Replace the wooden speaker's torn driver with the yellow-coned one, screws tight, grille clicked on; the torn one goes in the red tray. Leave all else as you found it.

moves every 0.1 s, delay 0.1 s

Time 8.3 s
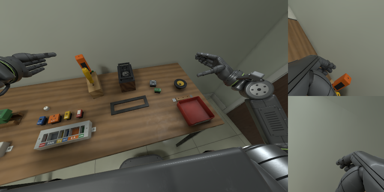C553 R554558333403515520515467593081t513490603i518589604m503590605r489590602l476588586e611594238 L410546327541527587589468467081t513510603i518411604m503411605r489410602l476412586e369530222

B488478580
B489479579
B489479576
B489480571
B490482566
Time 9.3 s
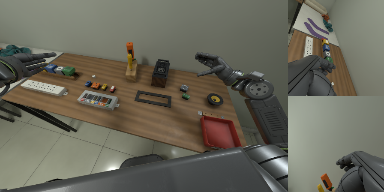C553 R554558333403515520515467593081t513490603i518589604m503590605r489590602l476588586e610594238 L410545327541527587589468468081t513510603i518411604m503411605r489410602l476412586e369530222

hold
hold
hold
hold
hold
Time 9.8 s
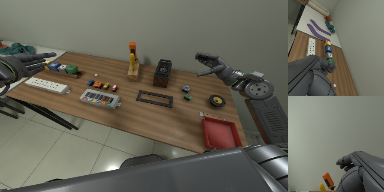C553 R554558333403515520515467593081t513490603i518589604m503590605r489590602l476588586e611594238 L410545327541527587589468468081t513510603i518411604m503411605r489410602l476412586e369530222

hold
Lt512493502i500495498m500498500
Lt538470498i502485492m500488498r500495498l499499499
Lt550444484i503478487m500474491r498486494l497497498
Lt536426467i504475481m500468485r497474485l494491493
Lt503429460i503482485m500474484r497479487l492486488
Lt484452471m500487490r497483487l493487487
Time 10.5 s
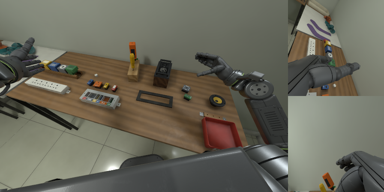C553 R554558333403515520515467593081t513490603i518589604m503590605r489590602l476588586e611594238 L410545327541527587589468468043t567437576i521386588m503377592r487387590l472406582e369530222

Lt483478487m500494494
Lt490494498i501500500m500503503r499497496
Lt495504507i502509507m501539519r501519513l499502501
Lt492511512i502514511m501582505r504563515l504533513
Lt485516514i502516511m501586466r506586483l511563498
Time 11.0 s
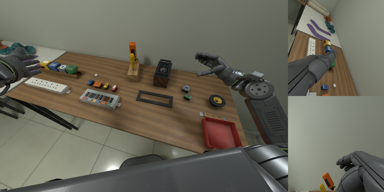C553 R554558333403515520515467593081t513490603i518589604m503590605r489590602l476588586e611594238 L410545327541527587589468468004t546419570i523392594m504412607r487402598l468407582e369530222

Lt483514509i501515508m501554448r505567454l513564470
Lt487508504r503530454l505537460
Lt493504501i500505501l505509470
Lt496502501i500500499m500500496l503499489
R500499500 Lt499502502i500497498r500499496l501499496
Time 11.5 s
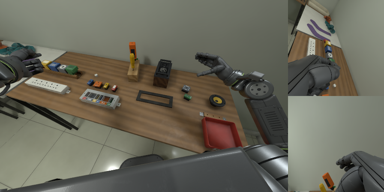C553 R554558333403515520515467593081t513490603i518589604m503590605r489590602l476588586e611594238 L410545327541527587589468468000t528433579i524411604m505466555r492470553l481469548e369530222

R497497506502496495500 Lt500501500i501497498l500499498
R493494515505492489500 Lt500501499r500499497
R490491522506489484500
R489491525507488482500
R489490524507488482500
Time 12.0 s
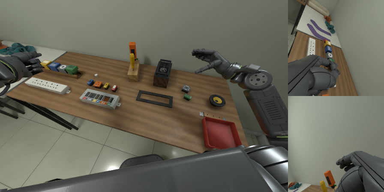C553 R551557339405528511499461592081t513490603i518589604m503590605r489590602l476588586e614588250 L410545327541527587589468468000t527434579i524411604m505466554r492468549l481468546e369530222

R489490524508489482500
R489490523508489482500
R490492524508489481500
R490494524507489481500
R490496524507488482500
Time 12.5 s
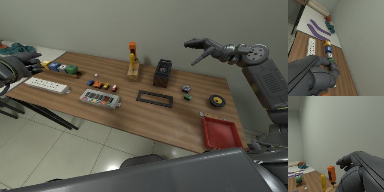C553 R547554349415552499472455585081t513490603i518589604m503590605r489590602l476588586e615576268 L410545327541527587589468468000t527434579i524411604m505466554r492468549l481468546e369530222

R488498524507488482500
R487501524507488482500
R487504524508488481500
R487507524508488481500
R487510524508488481500e476485535
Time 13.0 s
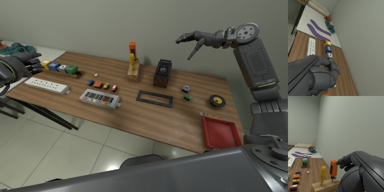C553 R542556360433573491445458573081t513490603i518589604m503590605r489590602l476588586e605573287 L410545327541527587589468468000t527434579i524411604m505466554r492468549l481468546e369530221

R487513523507489482500e478482531
R487517523507489482500e479480528
R487519523508488482500e478480526
R487523523508488482500e479478524
R487525522508488482500e479478522
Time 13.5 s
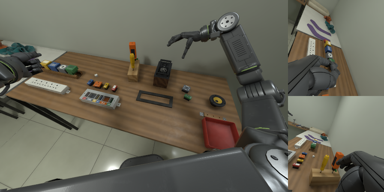C553 R537564370456589490424469557081t513490603i518589604m503590605r489590602l476588586e595564299 L410545327541527587589468468000t527434579i524411604m505466554r492468549l481468546e369530221

R487527522508488482500e477479521
R488528522508488482500e474479522
R488529523508488481500e472479519
R487530523508489481500e469480520
R487530522508489481500e467480519
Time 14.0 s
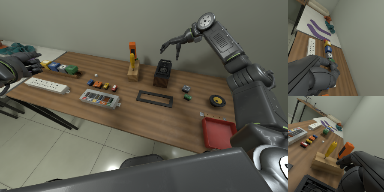C553 R533577380483598494409486539081t513490603i518589604m503590605r489590602l476588586e585556308 L410545327541527587589468468000t527434579i524411604m505466554r492468549l481468546e369530221

R488529521507489482500e464481518
R492520515506492487500
hold
R499502502
hold
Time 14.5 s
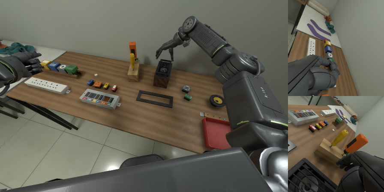C553 R530585387500600500404500529081t513490603i518589604m503590605r489590602l476588586e576551312 L410545327541527587589468468000t527434579i524411604m505466554r492468549l481468546e369530221

R501499499500500500500
hold
hold
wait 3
R501499498
hold
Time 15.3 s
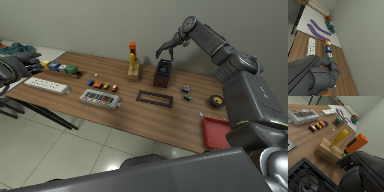C553 R530585387500600500404500529081t513490603i518589604m503590605r489590602l476588586e575551313 L410545327541527587589468468000t527434579i524411604m505466554r492468549l481468546e369530221

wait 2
R500499498
L500502498499500498500
L501505498498500494500
L501510498496500488500
L503515497493500482500e499506499
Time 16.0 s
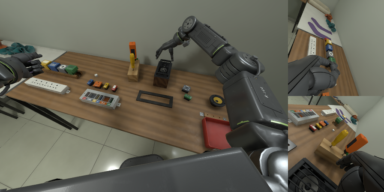C553 R530585386500600500404500529081t513490603i518589604m503590605r489590602l476588586e576551312 L410546326542527587588464468000t527434579i524411604m505466554r492468549l481468546e369531221

L504520497491500476500e498509498
L508523496489500470500e497513498
L511524495488500464500e497517498
L516523495487499458500e496520498
L520520495486499452500e497523500
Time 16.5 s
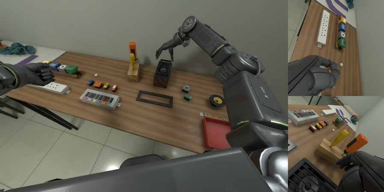C553 R530585386500600500404500529081t513490603i518589604m503590605r489590602l476588586e576551312 L414555325552520583566428476000t527434579i524411604m505466554r492468549l481468546e368537220

L524516496485499446500e497524500
L527510497484498440500e498528503
L528502499483497435500e499531505
L526494502482496431500e500535507
L522486507480495428500e501536511
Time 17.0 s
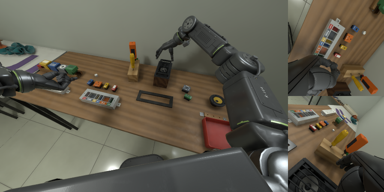C553 R530585386500600500404500529081t513490603i518589604m503590605r489590602l476588586e576551312 L425559325553489584479402501000t527434579i524411604m505466554r492468549l481468546e367550222

L516481512478494425500e503538515
L510479518476493423500e504541516
L503481524473493422500e506540520
L497487529469493422500e509540524
L493495534465494423500e511538527
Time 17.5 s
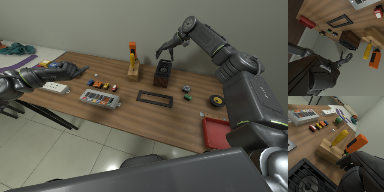C553 R530585386500600500404500529081t513490603i518589604m503590605r489590602l476588586e576551312 L428551334522480596403481518000t527434579i524411604m505466554r492468549l481468546e369566228

L493506538461495425500e512535528
L496517540458497427500e514533530
L503528540455499431500e516531532
L513537538452502435500e518528533
L525543534451506440500
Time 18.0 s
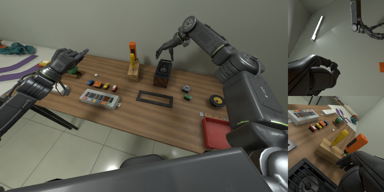C553 R530585386500600500404500529081t513490603i518589604m503590605r489590602l476588586e576551312 L426558349516520597432573496000t527434579i524411604m505466554r492468549l481468546e373577238

L535546528450508444500e520520535
L544548523448509450500e520516535
L549549517445510460500e520510537
L548547510444510473500
L539540501448510487500
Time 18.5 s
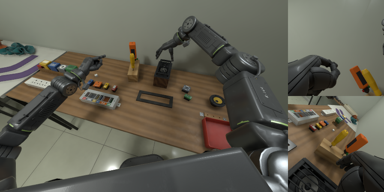C553 R530585386500600500404500529081t513490603i518589604m503590605r489590602l476588586e576551312 L445582360559560554491571431000t527434579i524411604m505466554r492468549l481468546e382585255

L528532493455509498500
L519523487462509505500e509489526
L514517484468509507500
L510512482472509507500
L508508482477508507500
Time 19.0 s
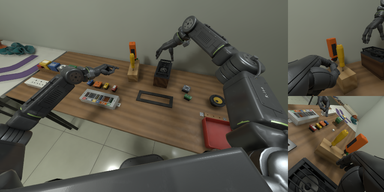C553 R530585386500600500404500529081t513490603i518589604m503590605r489590602l476588586e576550312 L455593354561579506480523405000t527434579i524411604m505466554r492468549l481468546e386580265

L505505483481507506500
L504502486485505505500
L503501489489504504500
hold
hold
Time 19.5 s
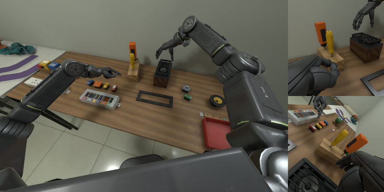C553 R530585386500600500404500529081t513490603i518589604m503590605r489590602l476588586e576551312 L456595348555582484472501404000t527434579i524411604m505466554r492468549l481468546e387577269

L500499498
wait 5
L500499498
hold
hold
hold
L518499507
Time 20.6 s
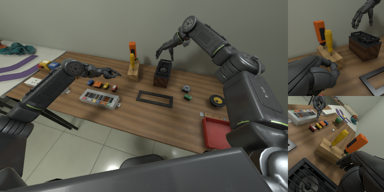C553 R530585386500600500404500529081t513490603i518589604m503590605r489590602l476588586e576551312 L456595347555582484471500404000t527434579i524411604m505466554r492468549l481468546e387577269

L535499515
L550499521
L554499523500500500500
L555499523
L555498522
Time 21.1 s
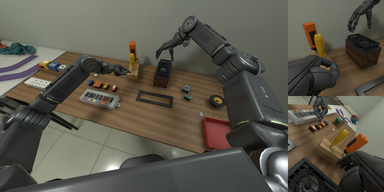C553 R530585386500600500404500529081t513490603i518589604m503590605r489590602l476588586e576550312 L472595354555582483471499404000t527434579i524411604m505466554r492468549l481468546e396578278

R500499498 L555499522
L555499523
L555499523e549491527
L552498522e549489524
L537499514501500500500e535491516
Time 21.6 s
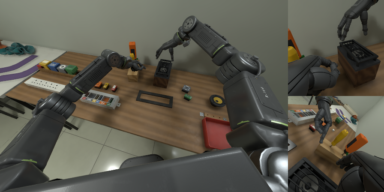C553 R530585386500600500404500529081t513490603i518589604m503590605r489590602l476588586e576550312 L497595365555582483471499404000t527434579i524411604m505466554r492468549l481468546e419575293

hold
L505499501
hold
hold
hold
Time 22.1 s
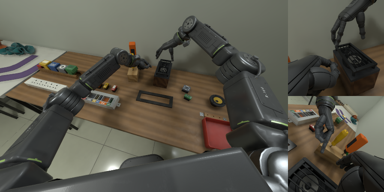C553 R530585386500600500404500529081t513490603i518589604m503590605r489590602l476588586e576551312 L502595367555582483471500404000t527434579i524411604m505466554r492468549l481468546e424574295

R501512496 L507505496
R502524494 L514511493
R503531494 L520516490
R502528496 L521517490
R501524497 L516516492
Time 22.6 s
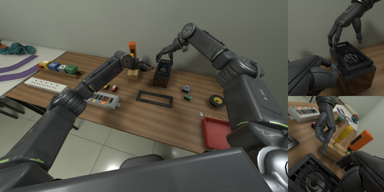C553 R531593385500600500404500529081t513490603i518589604m503590605r489590602l476588586e578555311 L508599365555582483471500404000t527434579i524411604m505466554r492468549l481468546e426577295

R500519498 L509514494
R499512498 L503513496
L501512497
R499501498 L500508498
Li499497498
